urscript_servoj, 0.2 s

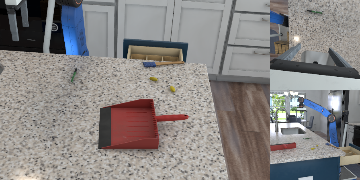R joints 107 2 63 0 115 -107, 126 -538 1145, 0 0 -100, 0 -100 0, 128. Camera 660 -1980 1849, -2 83 -56, 100 6 5
servoj([1.8730, 0.0376, 1.0909, -0.0002, 2.0103, -1.8736])
rq_move(0)

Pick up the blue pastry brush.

servoj([1.8711, 0.0376, 1.0901, -0.0016, 2.0118, -1.8723])
